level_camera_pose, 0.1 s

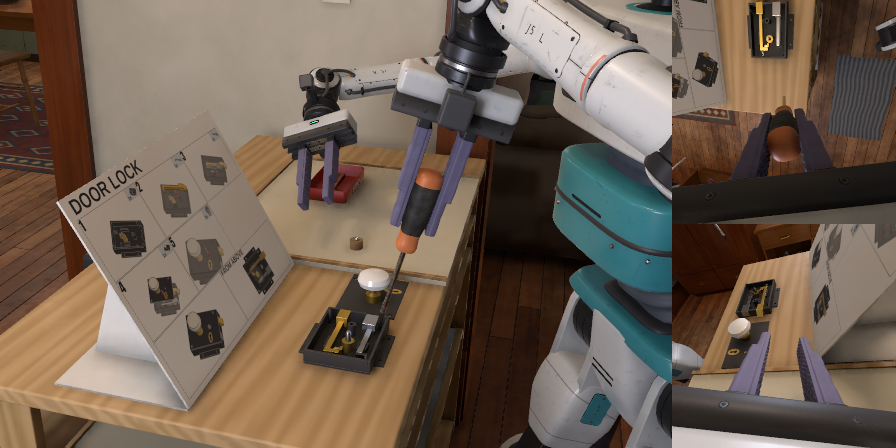R -24 491 1219, -3 53 -85, -89 37 26, 36. L 97 344 799, -24 97 2, 96 24 -10, 29. Base. Camera 610, 1 40 91, 100 -2 0
R494623555497553415411537526036 L524586450476597502596524490029 B500500500

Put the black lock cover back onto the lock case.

R506627545490555417407524527074 L524586450476597502596524490001
